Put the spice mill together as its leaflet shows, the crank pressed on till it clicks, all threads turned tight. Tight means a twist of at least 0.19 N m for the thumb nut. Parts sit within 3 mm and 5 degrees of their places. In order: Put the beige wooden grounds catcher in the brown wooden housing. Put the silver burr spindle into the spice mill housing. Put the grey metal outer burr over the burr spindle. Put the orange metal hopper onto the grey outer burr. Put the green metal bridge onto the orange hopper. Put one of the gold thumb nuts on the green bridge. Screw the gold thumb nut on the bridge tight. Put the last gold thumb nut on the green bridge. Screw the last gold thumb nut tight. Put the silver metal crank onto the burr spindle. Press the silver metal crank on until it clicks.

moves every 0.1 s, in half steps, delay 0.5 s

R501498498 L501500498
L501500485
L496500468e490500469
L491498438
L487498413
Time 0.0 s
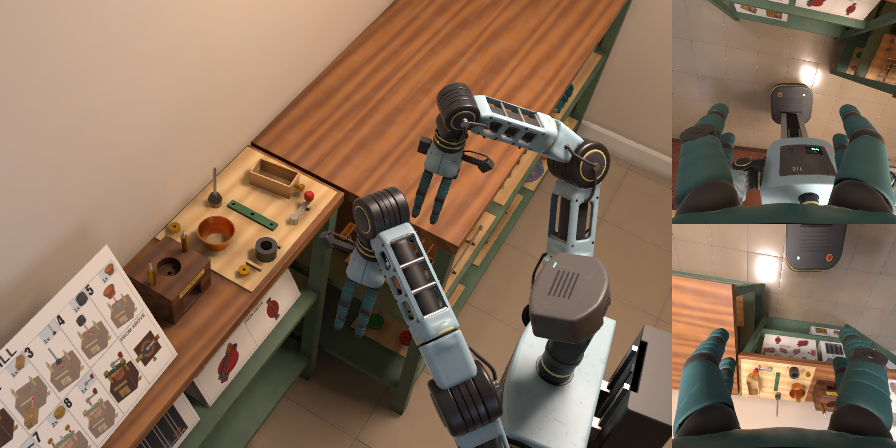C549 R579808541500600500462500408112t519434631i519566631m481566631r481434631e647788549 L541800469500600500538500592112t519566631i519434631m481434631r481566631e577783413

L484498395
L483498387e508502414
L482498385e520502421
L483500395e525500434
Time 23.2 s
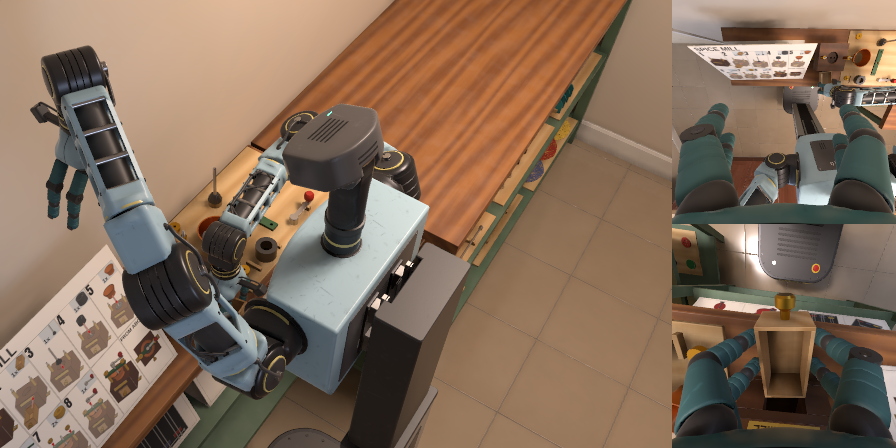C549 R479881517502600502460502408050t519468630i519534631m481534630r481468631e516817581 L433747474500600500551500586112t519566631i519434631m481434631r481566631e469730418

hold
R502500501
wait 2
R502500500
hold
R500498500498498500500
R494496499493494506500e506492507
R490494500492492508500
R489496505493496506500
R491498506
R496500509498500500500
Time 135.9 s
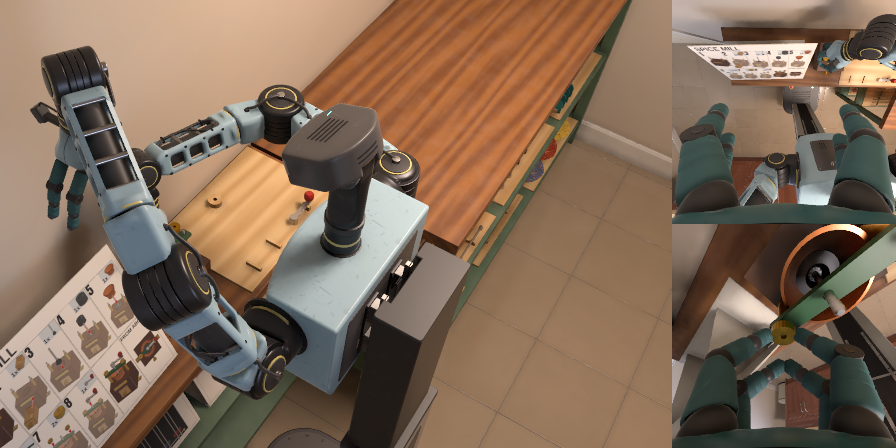C549 R441851517508595470596500527019t518482630i519517631m481506626r481495626e502794574 L433747474500600500551500586112t519566631i519434631m481434631r481566631e469730418

R499498502500536500500e509488512
R494498501500570502500
R492498502500596502500
R492498502500606500500
R493498504498608500500e519476520
R493498504498602500500
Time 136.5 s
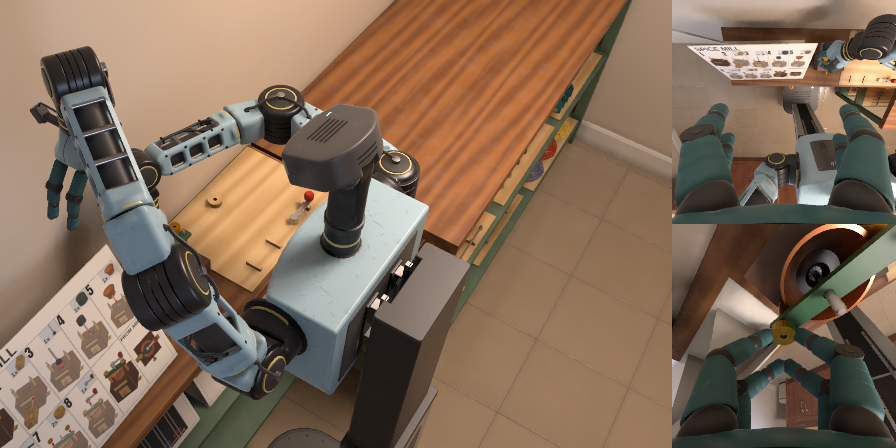C549 R441851517507595470598500522018t518482630i519517631m481505626r481495626e502794574 L432747474500600500551500586112t519566631i519434631m481434631r481566631e469730418

R497498503498572500500
R499498502500538500500
hold
R502498500
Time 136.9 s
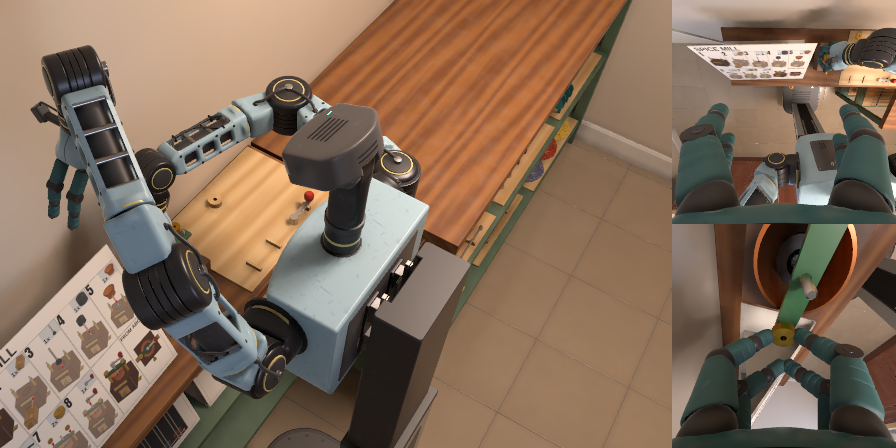C549 R439851518489595472593500463017t518483630i519516630m481505626r481495626e506791579 L433747474500600500551500586112t519566631i519434631m481434631r481566631e469730418

R502498500500502500500
R502498500500504500500
R502498501500516500500
R500498502500528500500
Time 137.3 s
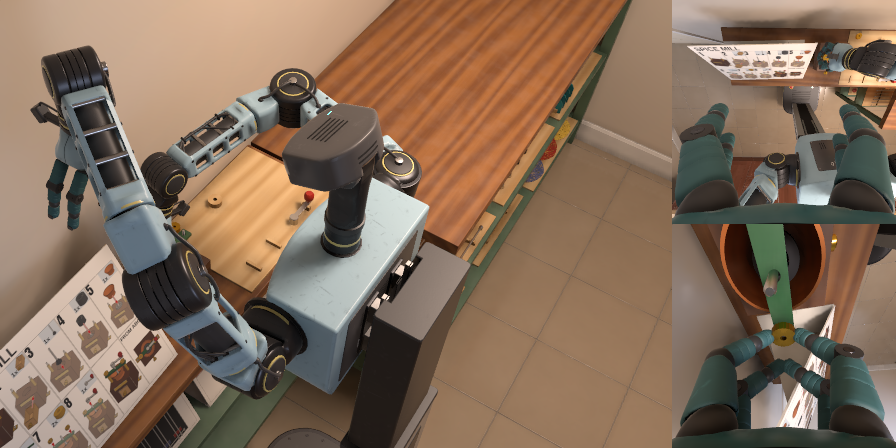C549 R438851518480595476577500436017t517483630i519517630m481505626r481495626e507788579 L433747474500600500551500586112t519566631i519434631m481434631r481566631e469730418

R499498502500538500500
R499498502500540500500
R500498502500530500500
Ri499464479
Rt502525488i499464478
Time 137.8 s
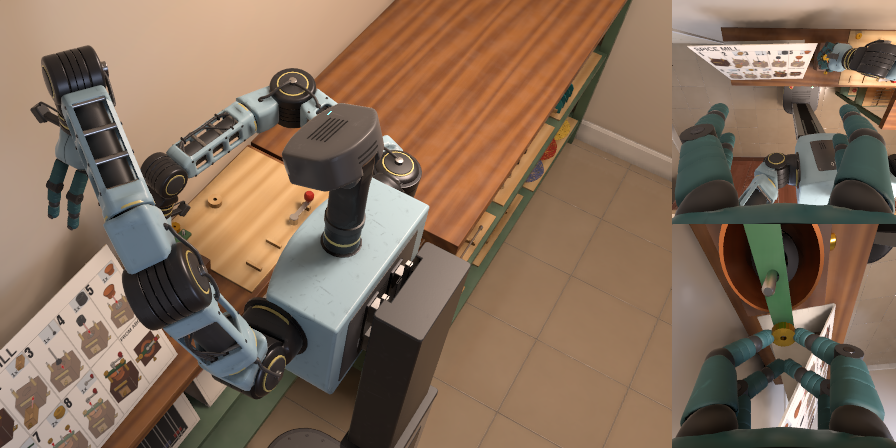C549 R437851518479595477574500433017t517483630i519516630m481505626r481495626e507788579 L433747474500600500551500586112t519566631i519434631m481434631r481566631e469730418

Ri498464478
Ri498464478
R502498500500506500500i498464478
R500498502500522500500i498464478
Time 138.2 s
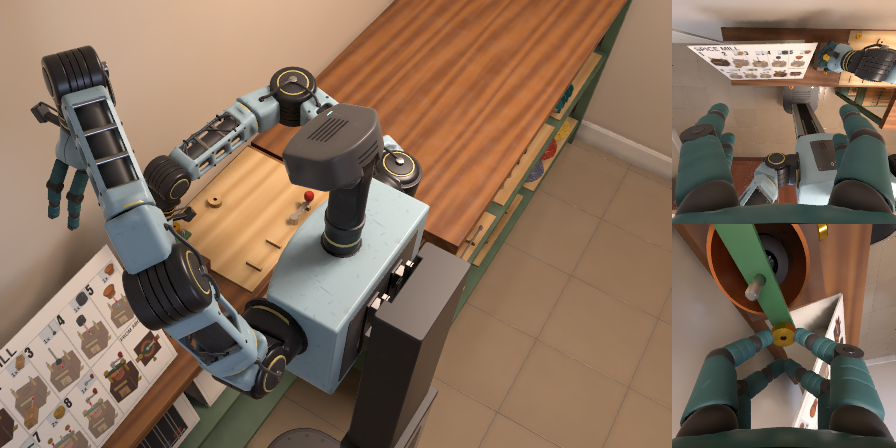C549 R437851519475595482560500420018t517483630i519517630m481505626r481495626e507787579 L433747474500600500551500586112t519566631i519434631m481434631r481566631e469730418

R501498504500540500500i498464478e497484495
R499498506500554500500i498464478
R499498506500556502500i498464479
R501498504500542500500i498464479
Ri497464479
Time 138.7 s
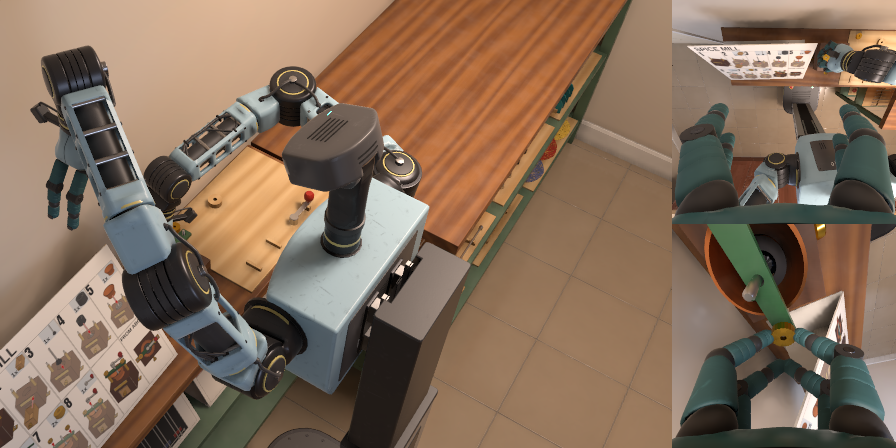C549 R437851519475595482558500419018t517483630i519517630m481505626r481495626e507787579 L433747474500600500551500586112t519566631i519434631m481434631r481566631e469730418

Ri497464479
Ri497464478
Ri497465478
Rt501518492i498472485m500483490r500517490
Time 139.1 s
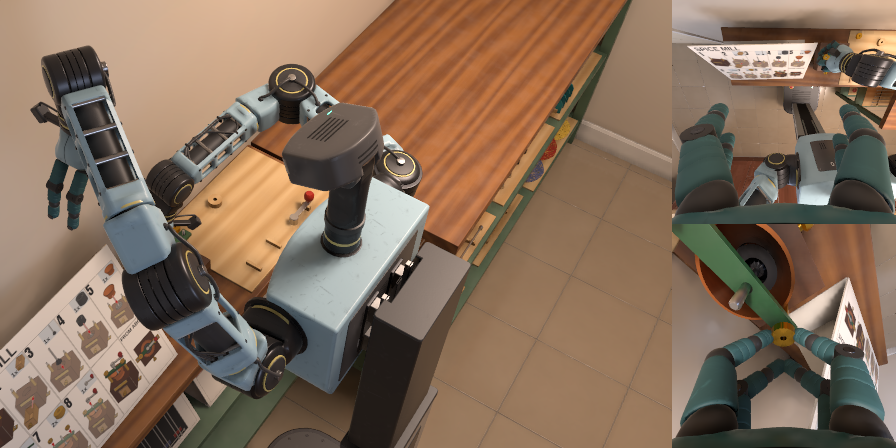C549 R436851520471595489537500407018t517482631i519517630m481505626r481495626e506784578 L433747474500600500551500586112t519566631i519434631m481434631r481566631e469730418

Rt500507498i499490496m500494497r500506497
Rt500499500i500501500m500501500r500499500
Rt500497500i500503500m500503500r500497500
Rt500495500i500504500m500505500r500495500
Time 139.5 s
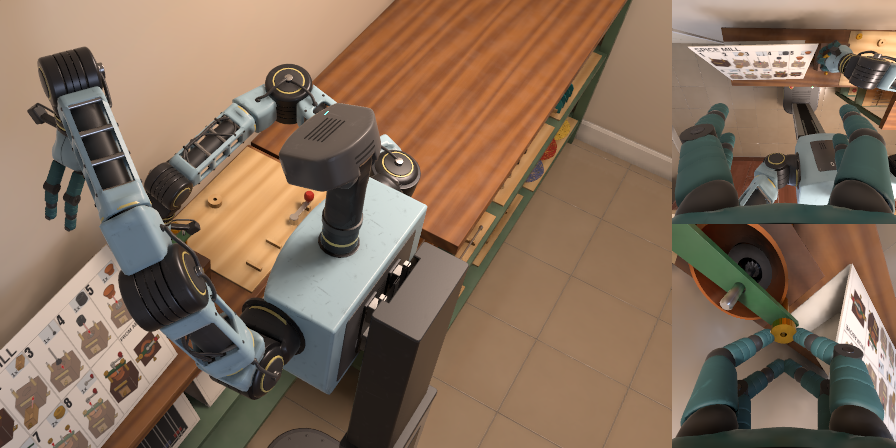C549 R435851520470595491527500404016t518483630i519516631m481505626r481495626e506784578 L432748474500600500551500586112t519566631i519434631m481434631r481566631e469730418

Rt501494500i500505500m500511502r500489502
Rt501494500i500505500m500513503r500487503
Rt501499500i500503500m500512503r500488503
Rt500501500i500501500
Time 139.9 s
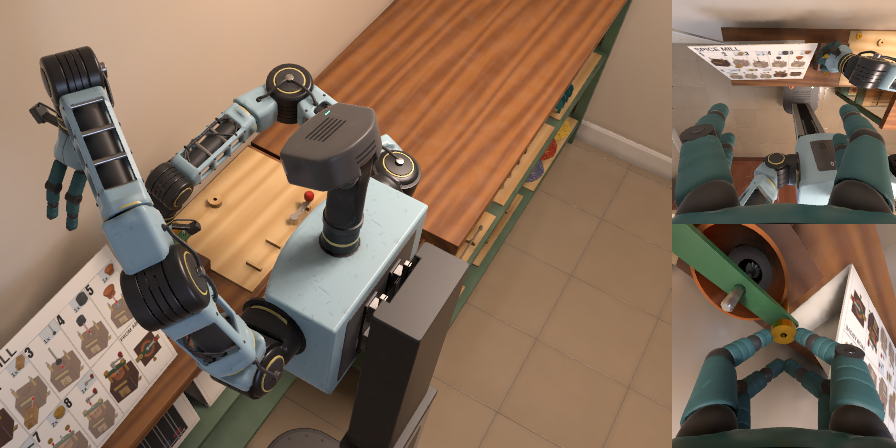C549 R436851520470595492527500404022t518481631i519519631m481507627r481493627e506784578 L432747474500600500551500586112t519566631i519434631m481434631r481566631e469730418

R502498501499500502500m500505501
R504498501497498503500m500503501r500497501
R504498501495498503500
hold
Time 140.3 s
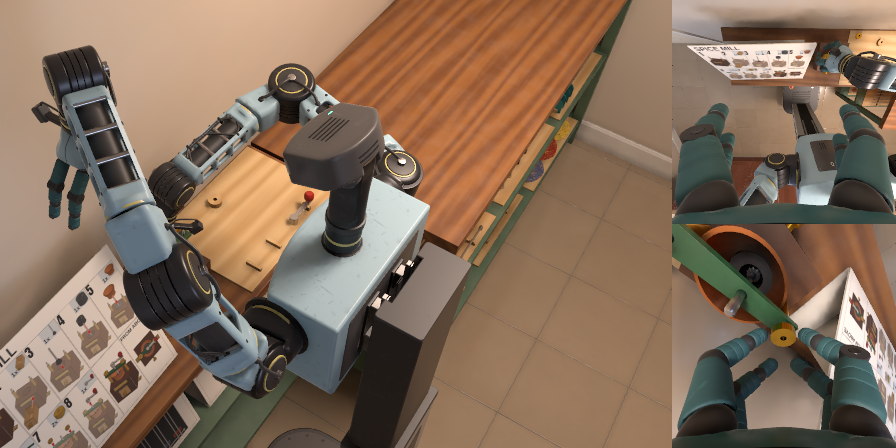C549 R436851520470595492527500404033t519474631i519524631m481518629r481481629e506784578 L433747474500600500551500586112t519566631i519434631m481434631r481566631e469730418

R502498501
hold
R502498500
hold
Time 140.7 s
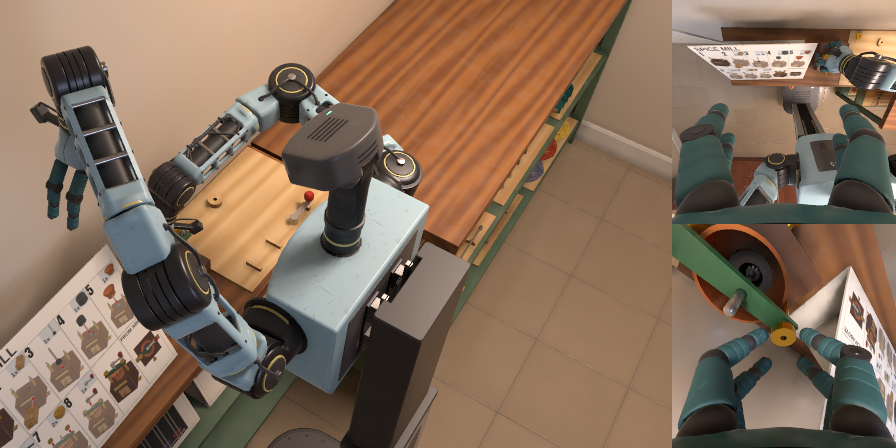C549 R436850520470595490528499404031t518476631i519524631m481523630r481478630e507784578 L433747474500600500551500586112t519566631i519434631m481434631r481566631e469730418

hold
hold
R502500500504502499500
R502502500506502499500t500505500i500494500m500495500r500505500
Rt500511500i500488500m500489500r500511500
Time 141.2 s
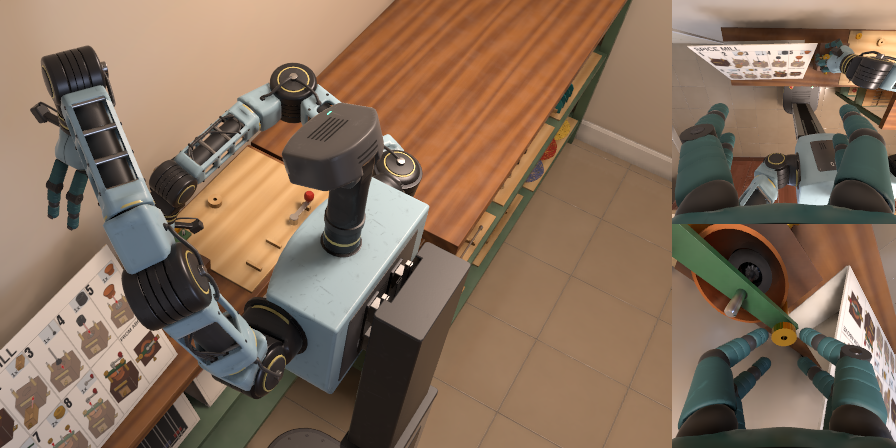C549 R436850520469594489528498404031t518476631i519524631m481523631r481477631e507784579 L433747474500600500551500586112t519566631i519434631m481434631r481566631e469730418

Rt500511500i500488500m500489500r500511500
R502498500t500503499i500494498m500495498r500505498
Rt500511494i500480490m500485492r500515492
Rt500520489i500468481m500475484r500526484
Rt500523488i500465479m500473483r500528483
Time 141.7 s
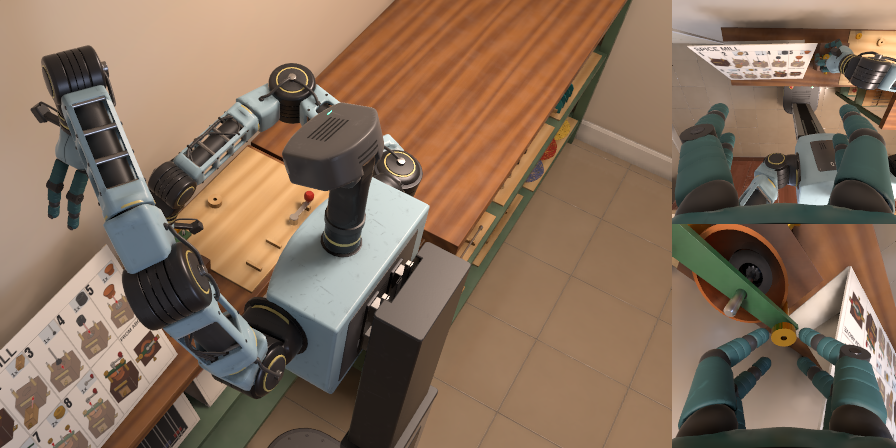C549 R436851520470595491527500404024t518480631i519520631m481520631r481480631e506784578 L433747474500600500551500586112t519566631i519434631m481434631r481566631e469730418

Rt500525489i500464479m500478487
Rt500524489r500521487
hold
Ri500464479
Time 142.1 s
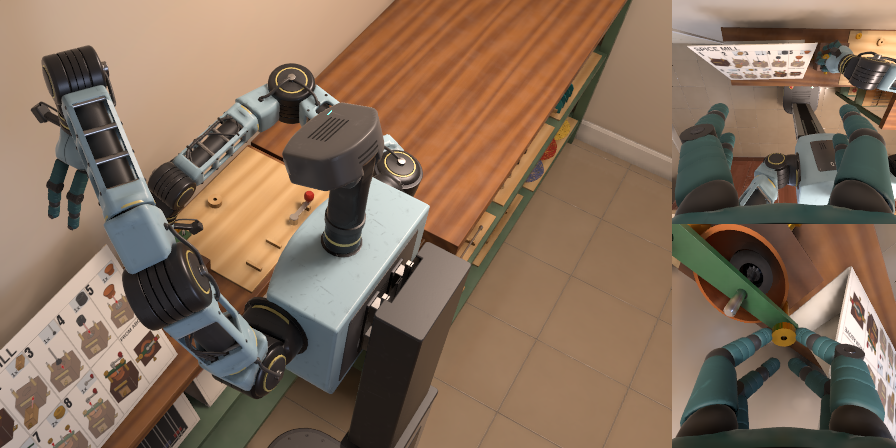C549 R436851520470595492527500404020t519482630i519518631m481506626r481494626e506784578 L433747474500600500551500586112t519566631i519434631m481434631r481566631e469730418

hold
R500498500500502500500
R500498502500514500500
R500498502500530500500
R501498504502540500500
R501498504500542500500
R503498503500530500500
R504498501500516500500
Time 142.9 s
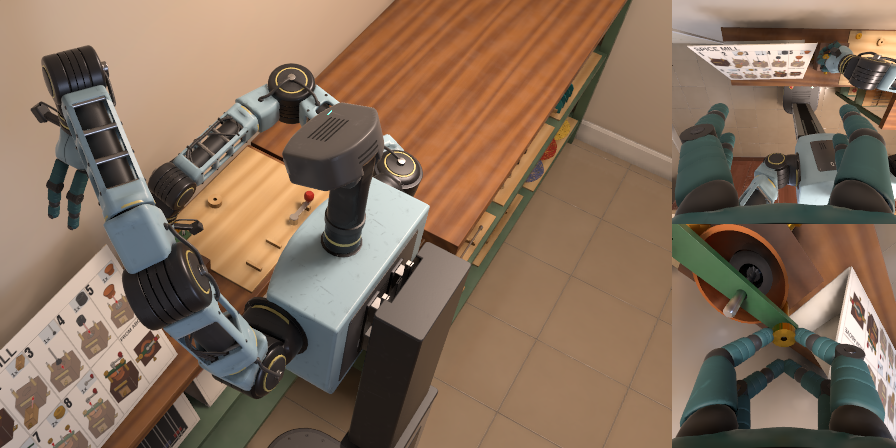C549 R436851520470595492526500403018t519483630i519518631m481505626r481495626e506784578 L433747474500600500551500586112t519566631i519434631m481434631r481566631e469730418

hold
hold
hold
hold
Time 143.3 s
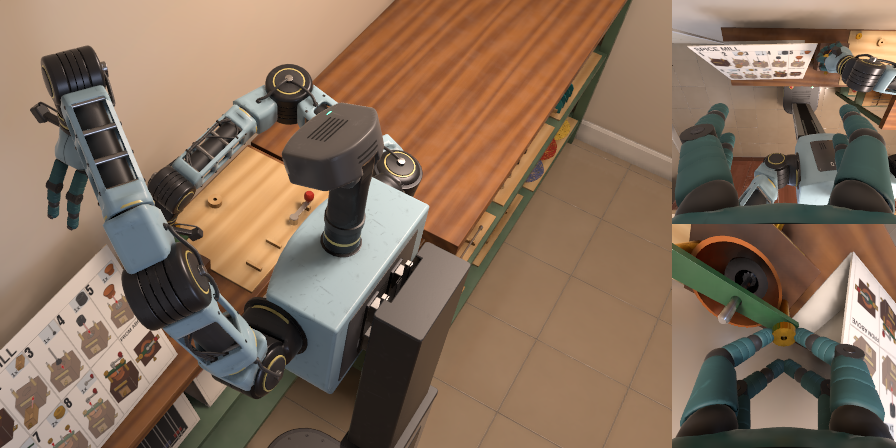C549 R436851521469595498507500400018t519483630i519517631m481505626r481495626e505783576 L432747474500600500551500586112t519566631i519434631m481434631r481566631e469730418

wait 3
R504498501500528500500e493488489
R505498503500554500500
R505496505500572500500
R503496505500574500500
R503498503500554500500
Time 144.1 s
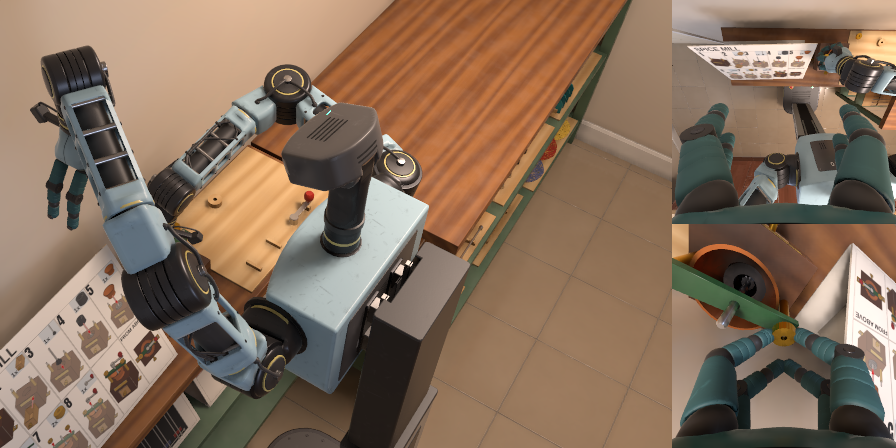C549 R436851521469595500500500400017t518483630i519517630m481505626r481495626e505783576 L432747474500600500551500586112t519566631i519434631m481434631r481566631e469730418

hold
hold
hold
hold
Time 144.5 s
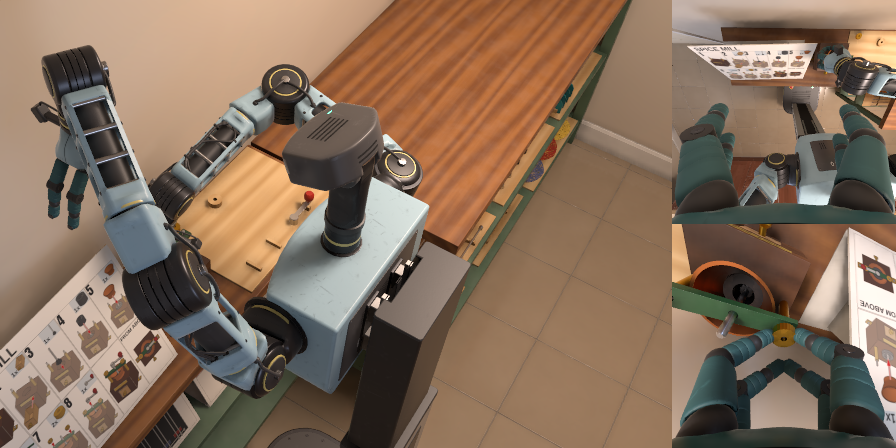C549 R436851522470595509471500404018t518483630i519517630m481505626r481495626e502781572 L433747474500600500551500586112t519566631i519434631m481434631r481566631e469730418

Rt500518492i500473486m500484490r500517490
R499498502t500506498i500490496m500494497r500506497
Rt500499500i500501500m500501500r500499500
Rt500497500i500503500m500503500r500497500
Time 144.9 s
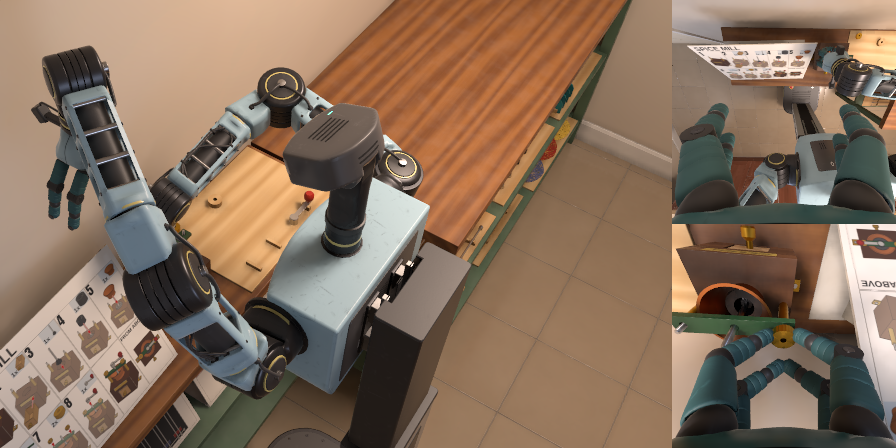C549 R437851522472595514455500411016t519483630i519516630m481505626r481495626e501781571 L433747474500600500551500586112t519566631i519434631m481434631r481566631e469730418

Rt500495500i500504500m500505500r500495500
hold
Ri500503500
Rt500501500m500506502r500494502
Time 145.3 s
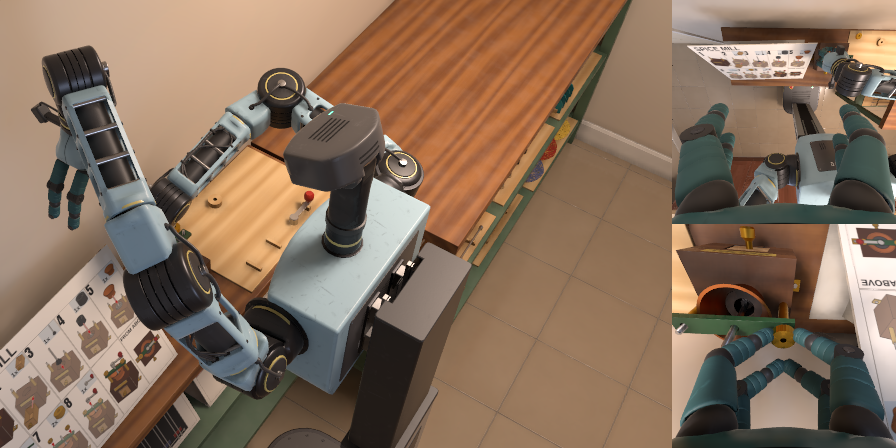C549 R437851523473595514454500411019t519482630i519517630m481506626r481494627e501781571 L433747474500600500551500586112t519566631i519434631m481434631r481566631e469730418

Rt500500501m500509503r500492503
R502498500m500510504r500490504
R502498501498500500500t499499501i500501501m500509503r500492503
Ri500501500r500494502
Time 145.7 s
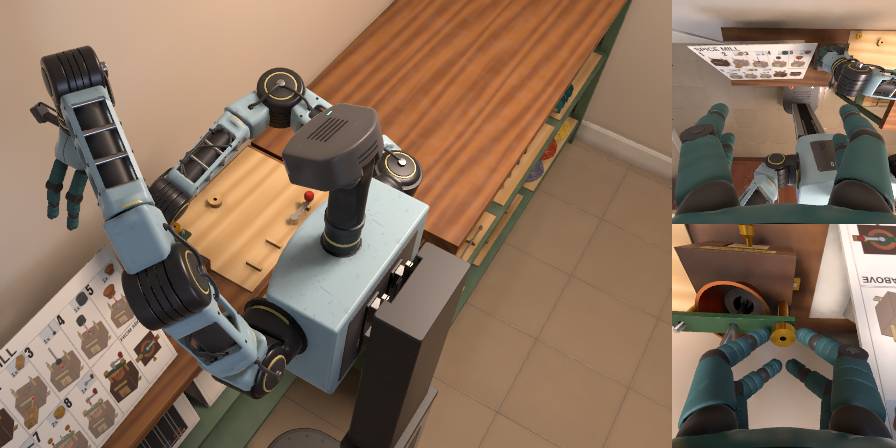C549 R436851523472595514454500411027t519477630i519521631m481510626r481489627e501781571 L432747474500600500551500586112t519566631i519434631m481434631r481566631e469730418

R502498501m500504501r500496501
Rt500499500i500501500
R502498500
hold
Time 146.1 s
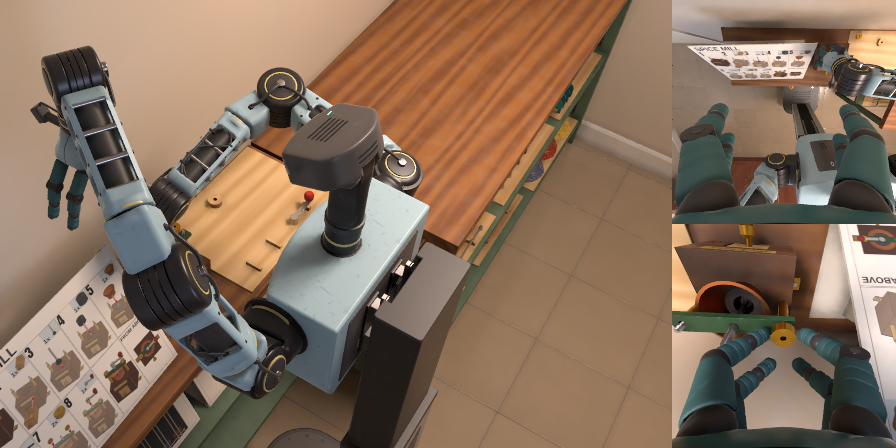C549 R437851523472595514454500411029t519477631i519522631m481519630r481481630e501781571 L433747474500600500551500586112t519566631i519434631m481434631r481566631e469730418

hold
hold
hold
R500500502
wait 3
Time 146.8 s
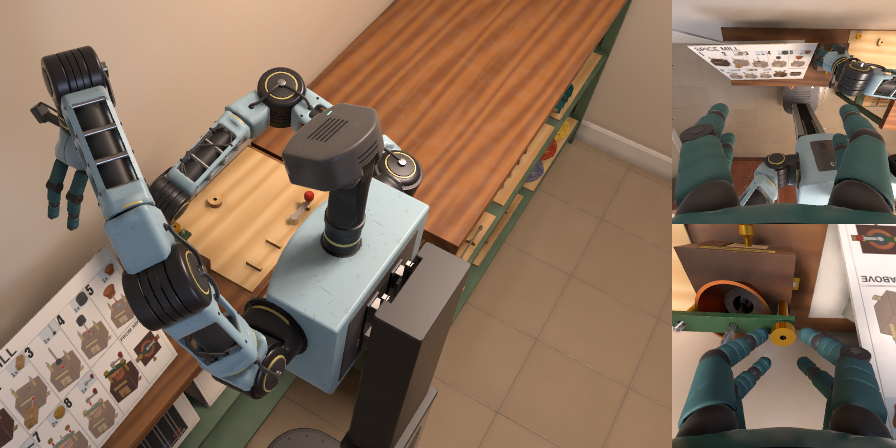C549 R436850523472595513454499411031t519476631i519523631m481523631r481477631e501781571 L433747474500600500551500586112t519566631i519434631m481434631r481566631e469730418

R504498499
R504498499502500500500t500506500i500494500m500495500r500506500
Rt500512500i500488500m500489500r500512500
Rt500512500i500488500m500489500r500512500
Rt500503499i500496499m500497499r500503499
Rt500513493i500480490m500485492r500515492
R502500500t500523487i500466479m500472482r500527482
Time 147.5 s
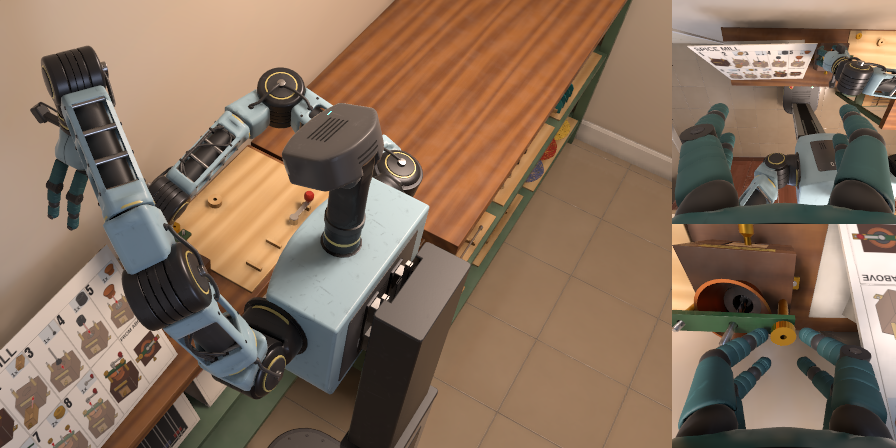C549 R436851523472595513454499411031t519476631i519523631m481523631r481477631e501781571 L433747474500600500551500586112t519566631i519434631m481434631r481566631e469730418

Rt500527484i500460473m500467477r500532477
Rt500526486i500462475m500476483r500524483
Rt500529485i500460473m500474482r500526482
hold
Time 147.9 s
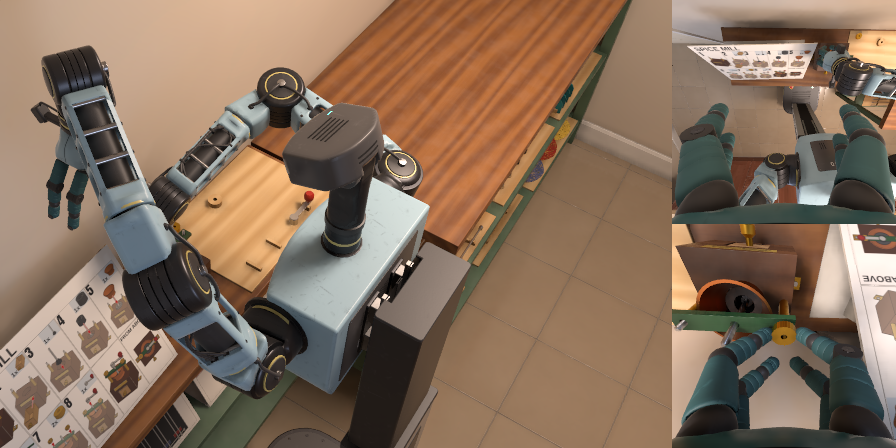C549 R437850523473595514454500411022t519481632i519519632m481514631r481487631e501781571 L433747474500600500551500586112t519566631i519434631m481434631r481566631e469730418

hold
hold
hold
R504494499
hold
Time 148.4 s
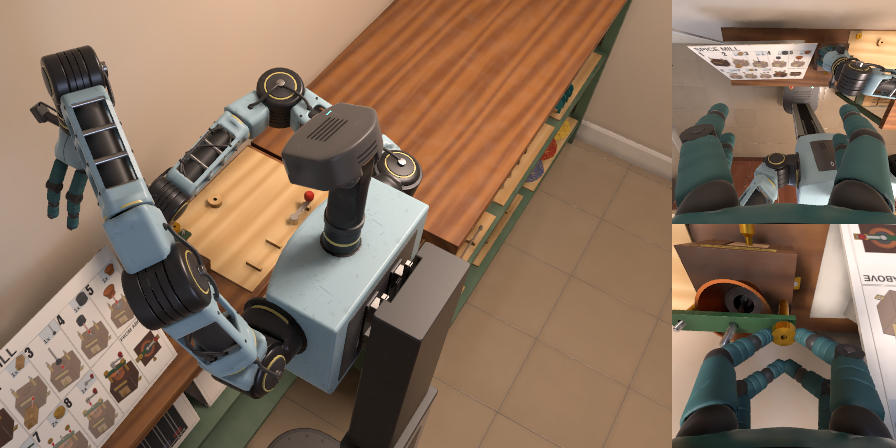C549 R436851523472595514454500411019t519482630i519518631m481505626r481495626e501781571 L433747474500600500551500586112t519566631i519434631m481434631r481566631e469730418

hold
R504494501500516500500
R505494503500532500500
R505496503500542500500e489492482
R505496503500542500500
R504496501500530500500
hold
R504496499500506500500
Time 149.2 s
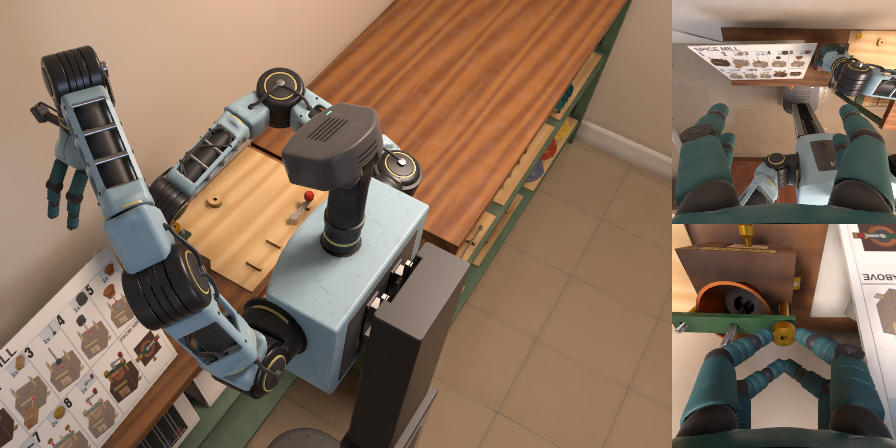C549 R437850523474595516448500415018t519483630i519518631m481505626r481495626e501781570 L433747474500600500551500586112t519566631i519434631m481434631r481566631e469730418

hold
hold
R504496501500512500500
R504496501500526500500
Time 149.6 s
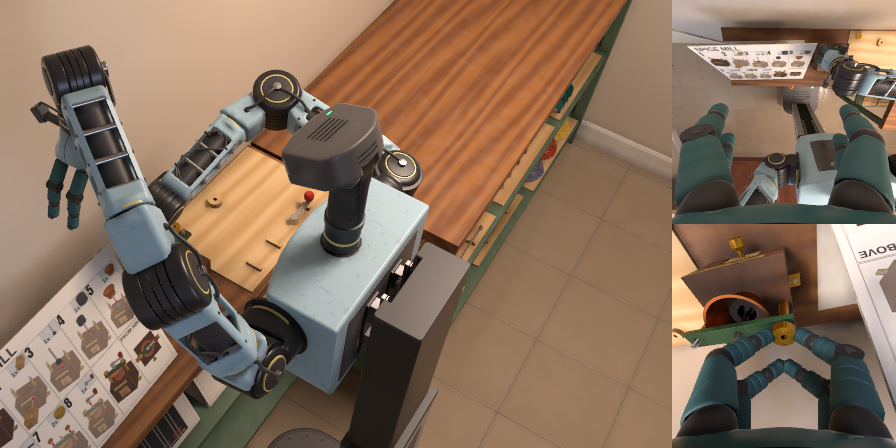C549 R437850524477595521432500427017t518483630i519517630m481505626r481495626e499780568 L433747474500600500551500586112t519566631i519434631m481434631r481566631e469730418

R507496502500536500500t500527486i500460473
R506496501500536500500
R506496501500526500500
hold
hold
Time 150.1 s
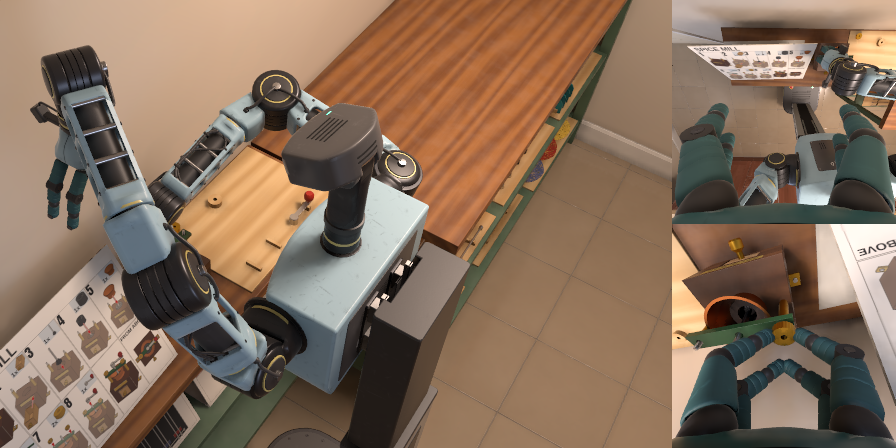C549 R437850524478595522429500429017t518484630i519517630m481505626r481495626e499780567 L433747474500600500551500586112t519566631i519434631m481434631r481566631e469730418

hold
R504496501500516500500
R507498502500530500500
R507498502500542500500
